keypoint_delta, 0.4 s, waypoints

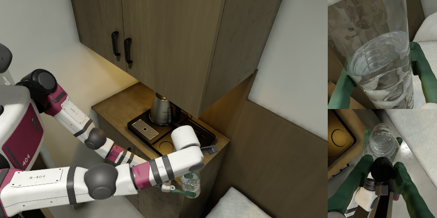R 119 691 453, 18 96 19, -11 21 -97, 30. L 154 835 481, 99 3 -10, -10 22 -97, 75. Camera 961, 3 67 74, 100 -5 0

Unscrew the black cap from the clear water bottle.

R498499501492499516508502481 L499498500501500504500502496
